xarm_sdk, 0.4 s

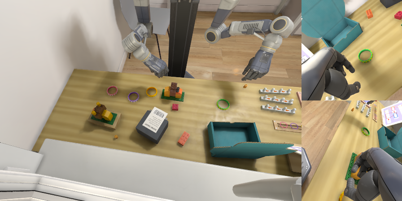R 333 -97 861, -3 1 -100, 14 99 0, 5, tips 17 33 106, 18 61 108, 6 43 74, -10 40 66, -21 39 60. L 324 331 888, -3 -15 -99, -98 21 0, 12, tips 15 -27 124, 16 -65 125, 6 -43 74, -10 -40 66, -22 -39 59. Base. Camera 869 -10 1521, -48 -14 -87, -16 98 -7
right.set_servo_cartesian([332.7, -97.1, 861.5, 179.9, -1.7, 172.0])
right.set_gripper_position(40)
right.move_thumb(17.5, 32.7, 106.2)
right.move_index(17.9, 61.0, 108.1)
right.move_middle(6.3, 43.4, 74.1)
right.move_ring(-9.7, 40.3, 65.9)
right.move_little(-21.4, 39.0, 59.7)
left.set_servo_cartesian([323.9, 330.8, 888.3, -179.7, -8.9, -101.9])
left.set_gripper_position(111)
left.move_thumb(15.5, -26.8, 123.7)
left.move_index(16.0, -65.0, 124.9)
left.move_middle(6.5, -43.4, 73.5)
left.move_ring(-9.8, -40.3, 65.7)
left.move_little(-21.6, -39.1, 59.1)
base.move(0.0, 0.0, 0.0)

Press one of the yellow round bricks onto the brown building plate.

right.set_servo_cartesian([332.1, -97.1, 861.1, 180.0, -1.8, 172.0])
right.set_gripper_position(39)
right.move_thumb(17.9, 32.5, 106.7)
right.move_index(17.8, 60.8, 108.0)
right.move_middle(6.4, 43.5, 73.8)
right.move_little(-21.1, 39.1, 59.0)
left.set_servo_cartesian([299.7, 387.4, 847.4, -179.8, -3.6, -103.1])
left.set_gripper_position(144)
left.move_thumb(15.2, -24.4, 124.9)
left.move_index(14.8, -69.2, 125.8)
left.move_middle(6.4, -43.4, 74.7)
left.move_ring(-10.0, -40.0, 66.0)
left.move_little(-20.8, -39.5, 59.0)
base.move(0.0, -0.2, 0.0)
